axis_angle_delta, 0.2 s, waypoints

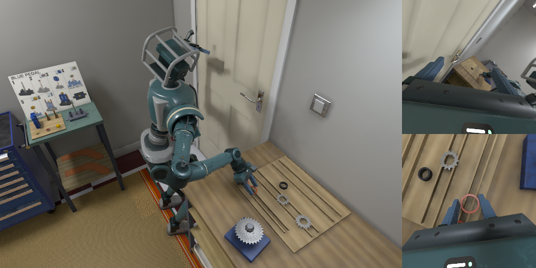R 302 -494 59, 41 -41 -81, -71 -70 0, 44. L 286 310 409, 60 -80 -7, -71 -57 42, 110. Base. Camera -132 -1156 1063, 20 73 -66, 96 -27 -1

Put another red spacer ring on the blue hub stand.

right position: -1.8 -3.4 2.3; rotation: -0.01 0.00 1.00 1.2; gripper: 4.1
left position: 0.0 0.0 -0.1
base: 0.0 -0.1 0.0
